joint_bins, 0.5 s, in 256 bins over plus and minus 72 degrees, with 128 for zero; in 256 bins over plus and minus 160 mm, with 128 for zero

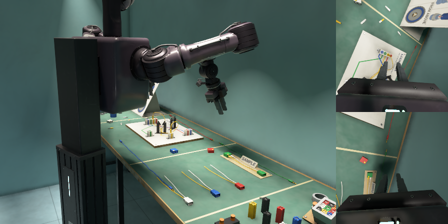R joints 118 47 -119 117 -76 -12 70, 505 -237 194, 38 -18 -90, 92 0 39, 24. L joints 119 49 -119 118 -76 -12 68, 505 249 194, 39 18 -90, 92 0 39, 24. Torso joints 729. Base. Camera -669 -911 526, 73 63 -25, 66 -75 2

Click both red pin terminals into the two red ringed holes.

124 92 116 106 128 137 132 62 117 109 119 92 142 123 85 55 128 128 128 128
